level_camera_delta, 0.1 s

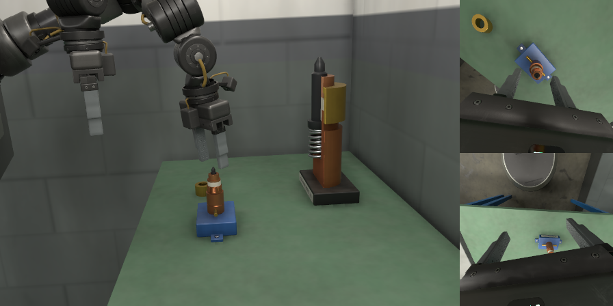R -243 145 729, 0 100 0, -32 0 95, 110. L -46 250 821, 10 99 7, 60 0 -80, 58. Base. Camera 1246, -1 28 96, 100 5 0

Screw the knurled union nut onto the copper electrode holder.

R500500500 L492488533499500503500 B500500500
